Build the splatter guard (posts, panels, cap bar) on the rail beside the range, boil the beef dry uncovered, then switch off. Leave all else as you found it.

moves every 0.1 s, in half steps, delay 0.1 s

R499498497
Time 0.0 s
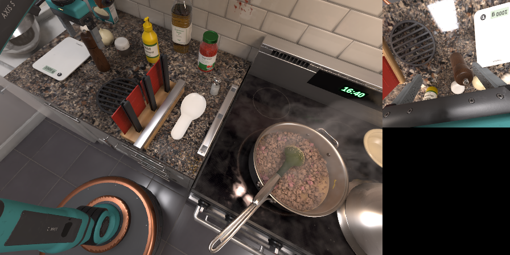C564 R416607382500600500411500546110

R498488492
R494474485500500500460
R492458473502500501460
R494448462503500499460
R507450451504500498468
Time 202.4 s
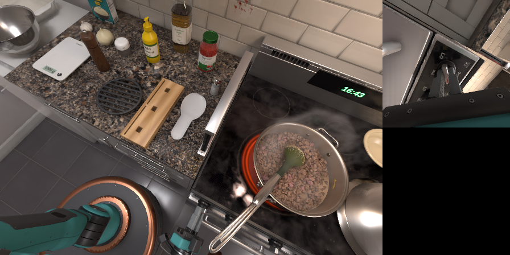C564 R518667251546500589441425530011

hold
hold
hold
hold
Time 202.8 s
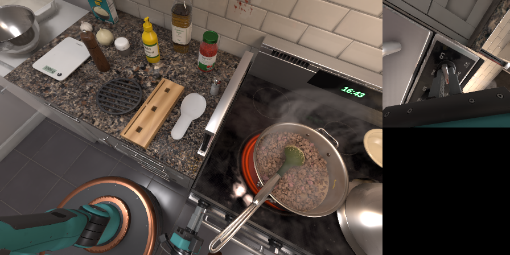C564 R518667251546500589441425530011

hold
hold
hold
hold
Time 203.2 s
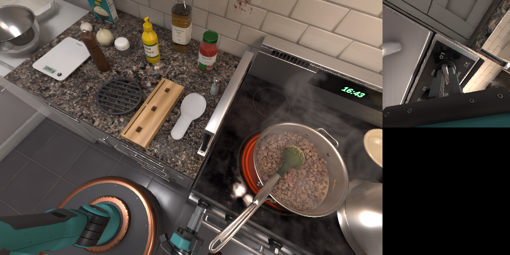C564 R518667251546500589441425530011

hold
hold
hold
hold
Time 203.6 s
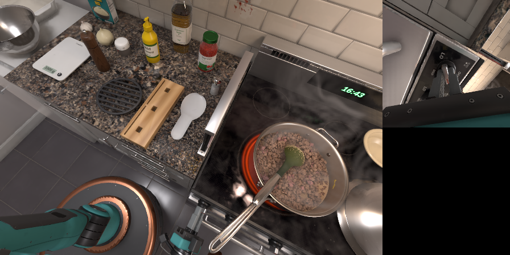C564 R518667251546500589441425530011

hold
hold
hold
hold
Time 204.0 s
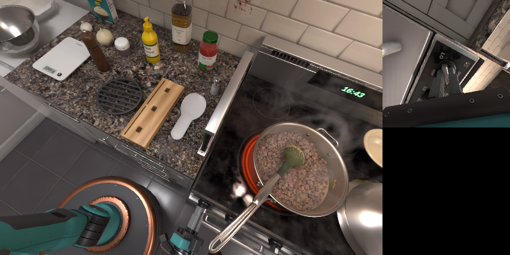C564 R518667251546500589441425530011

hold
hold
hold
hold
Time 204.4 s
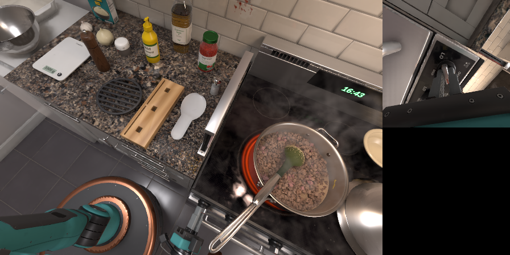C564 R518667251546500589441425530011

hold
hold
hold
hold
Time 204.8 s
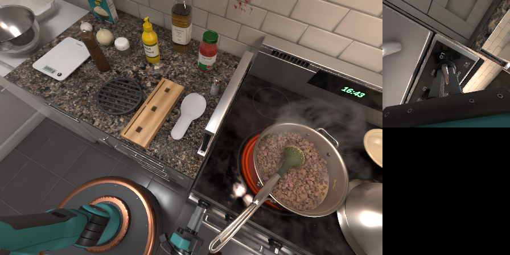C564 R518667251546500589441425530011

hold
hold
hold
hold
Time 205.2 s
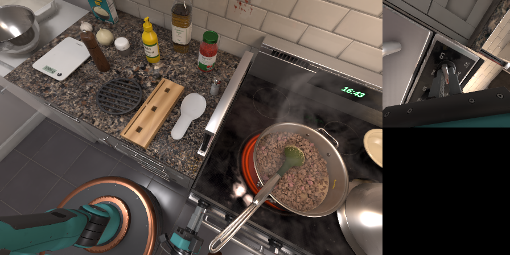C564 R518667251546500589441425530011

hold
hold
hold
hold
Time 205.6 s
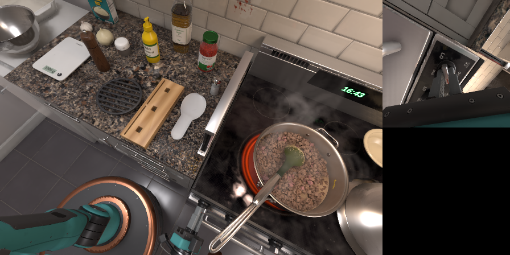C564 R518667251546500589441425530011

hold
hold
hold
hold
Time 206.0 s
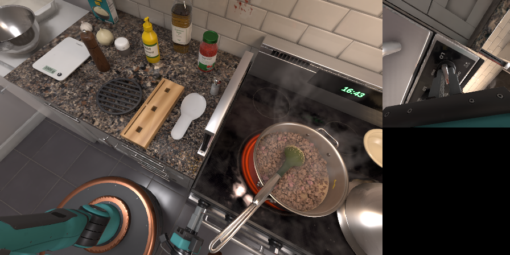C564 R518667251546500589441425530011

hold
hold
hold
hold
